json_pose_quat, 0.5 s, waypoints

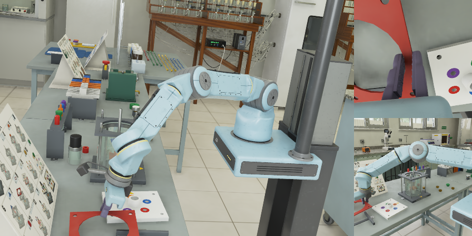R 626 471 841, 29 -4 -96, 5 -100 6, 13. Base. Camera 664 1474 1421, -19 -94 -29, -98 16 12
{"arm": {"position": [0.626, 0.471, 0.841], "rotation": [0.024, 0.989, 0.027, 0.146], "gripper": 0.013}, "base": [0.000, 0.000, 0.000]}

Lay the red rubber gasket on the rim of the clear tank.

{"arm": {"position": [0.592, 0.360, 0.984], "rotation": [0.051, 0.951, -0.270, 0.144], "gripper": 0.008}}
